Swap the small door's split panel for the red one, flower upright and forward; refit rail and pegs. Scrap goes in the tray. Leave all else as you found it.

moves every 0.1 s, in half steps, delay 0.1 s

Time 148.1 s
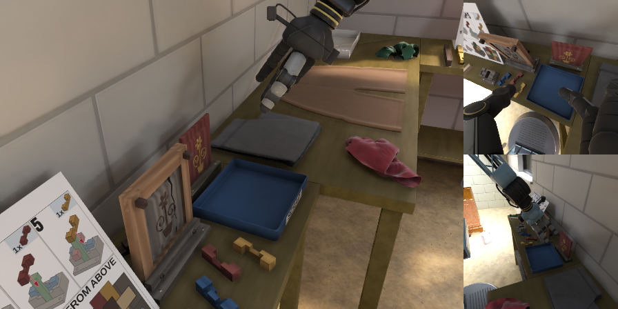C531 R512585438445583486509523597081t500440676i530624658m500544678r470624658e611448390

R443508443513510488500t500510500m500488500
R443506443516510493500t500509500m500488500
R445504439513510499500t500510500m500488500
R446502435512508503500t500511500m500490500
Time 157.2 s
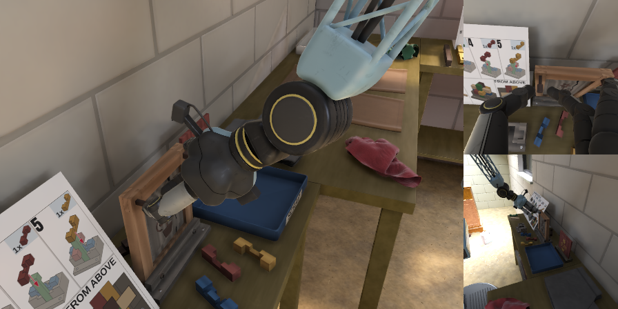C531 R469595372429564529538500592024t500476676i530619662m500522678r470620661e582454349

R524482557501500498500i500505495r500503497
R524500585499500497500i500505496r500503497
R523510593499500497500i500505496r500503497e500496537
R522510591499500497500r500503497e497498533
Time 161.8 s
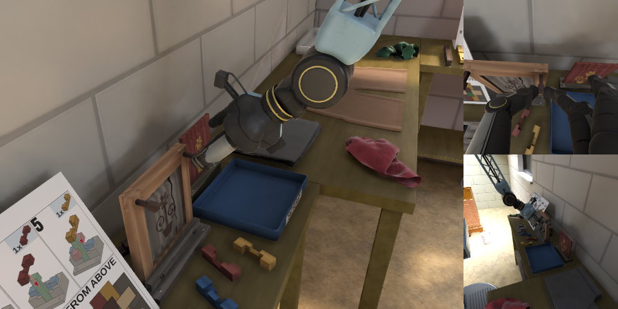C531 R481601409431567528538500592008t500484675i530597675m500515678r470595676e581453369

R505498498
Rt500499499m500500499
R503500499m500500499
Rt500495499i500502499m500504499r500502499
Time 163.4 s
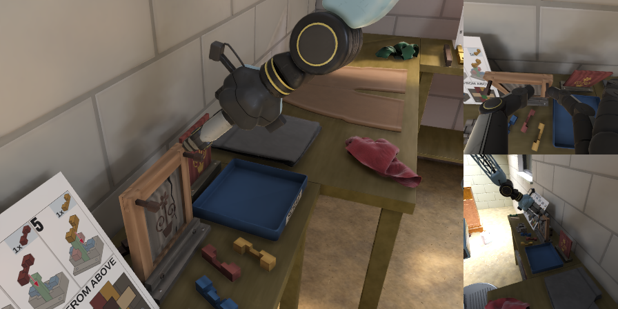C531 R480588403432567528538500592024t500475676i530622659m500523679r470625656e595449367

hold
hold
Rt500497502i500502499m500503501r500498502
Rt500480506i500495504m500519505r500490508
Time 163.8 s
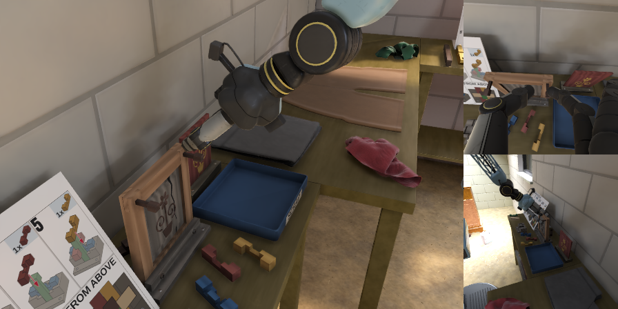C531 R480588403431567528538500592025t500475676i530623659m500523679r470625657e595449366

Rt500456507i500485511m500537505r500480515
Rt500440500i500473517m500555501r500471518
Rt500448495i500473515m500550495r500474514
Rm500534494
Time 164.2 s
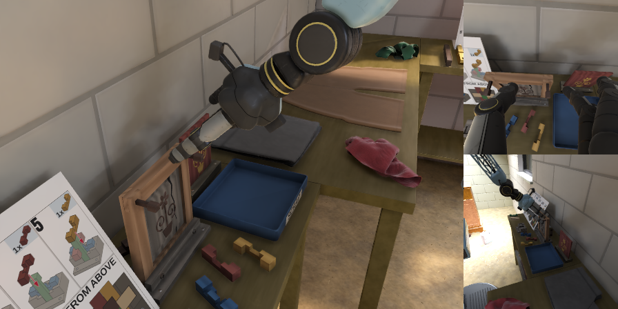C531 R480588403431567528538500592111t500432683i530605672m500566684r470602673e595449366

Ri500491504m500516495
Rt500493497
Rt500496498
R498500499501498498500t500501499i500495501m500497500r500496501
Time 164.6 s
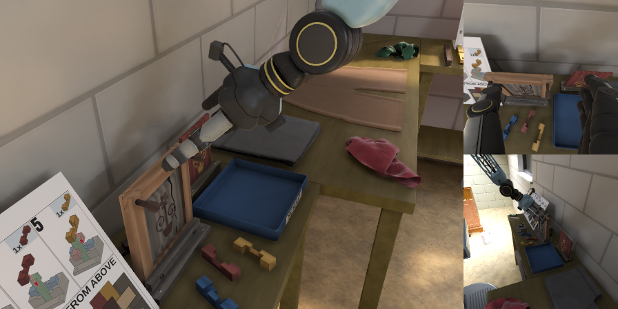C531 R480588403431567528538500592152t500409677i530591678m500590678r470591678e595449366

R498498499501494496500t500505499i500492500m500493500r500492500
R496498499502490494500t500509500i500490500m500490500r500490500
R492498499504484491500t500510499i500490499m500490499r500489499
R490500498504482489500t500510500i500490500m500490500r500490500
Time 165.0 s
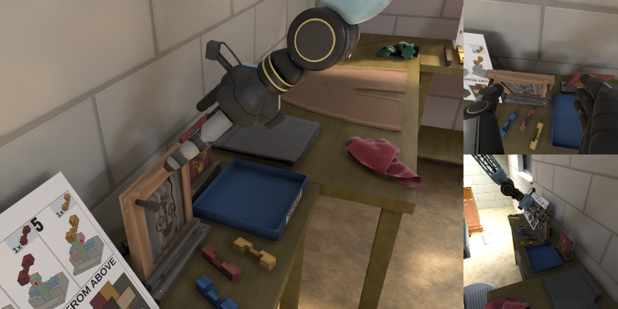C531 R479587403433570524531497595139t500417676i530580678m500579678r470580678e595449367

R491500496504480489500t500508500i500489500m500490500r500489500
R491498496504480489500t500507500i500489500m500489500r500489500
R493496497504484491500t500506500i500489500m500488500r500489500
R494498498501488492500t500507499i500489500m500489500r500489500
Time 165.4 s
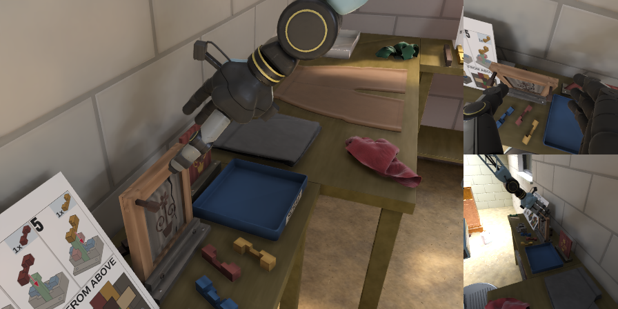C531 R477587402435574518518492598120t500425676i530568678m500568678r470568678e595449370

R494498498500488494500t500507499i500488500m500489500r500488500
R496500499502490494500t500508499i500488500m500489500r500488500
R494500498502490494500t500509500i500488500m500488500r500488500
R495500496502490494500t500510500i500489500m500488500r500488500
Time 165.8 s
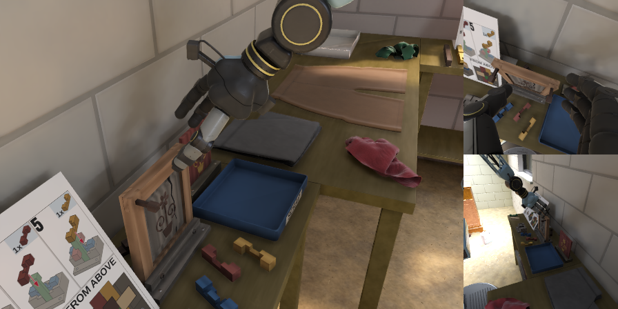C531 R476587402437577514510489599099t500433676i530555678m500555678r470555678e595449374

R496498500502490494500t500510500i500489500m500488500r500488500
R497498497502490494500t500511500i500488500m500488500r500488500
R495498496502490494500t500511500i500488500m500488500r500488500
R494500498502490494500t500510500i500488500m500488500r500488500
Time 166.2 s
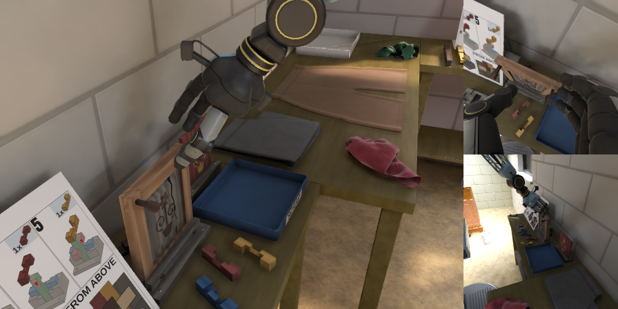C531 R475587401440579511502487599075t500444676i530542678m500541678r470541678e596449378

R494500500502490494500t500511500i500488500m500488500r500489500
R494500498500490494500t500511500i500495500m500495500r500495500
R491500496502486490500t500512500i500495500m500495500r500496500
R489498496504480489500t500512500m500498500
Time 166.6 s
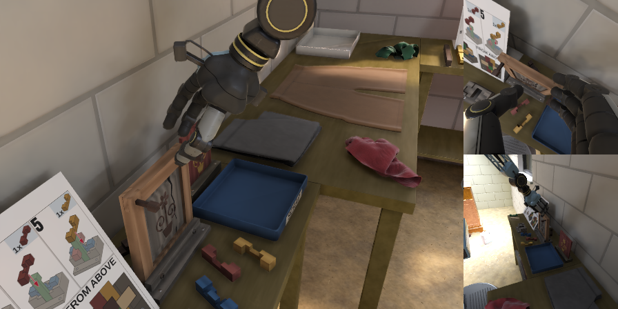C531 R474587401443582508493486599052t500455676i530530678m500530678r470530678e596449383

R489498496504478489500t500512500r500498500
R491498496504478489500t500504499i500497499m500497499r500497499
R489500496504480489500t500501500i500499500m500499500r500499500
R487498495504480489500t500502500
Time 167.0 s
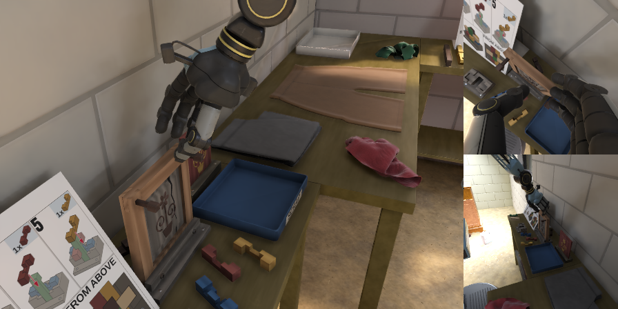C531 R472587400450587502474483595039t500465676i530527678m500527678r470527678e593451391

R489498496503480486500t500502500i500499500
R491500496503478486500t500511498i500495499m500495499r500495499
R488498497504478489500t500502500i500501500m500501500r500501500
R489498496504480489500t500502500i500500499m500499500r500499500
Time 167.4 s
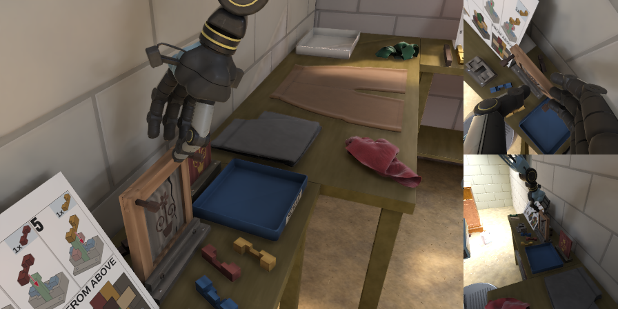C531 R470586399458591498460483590033t500470675i530525678m500526678r470526678e591453395

R490498494505480487500i500503501m500503501r500502501e481512527
R490500494505480487500m500502500
R488500497504480489500r500501500
R489498496504478489500
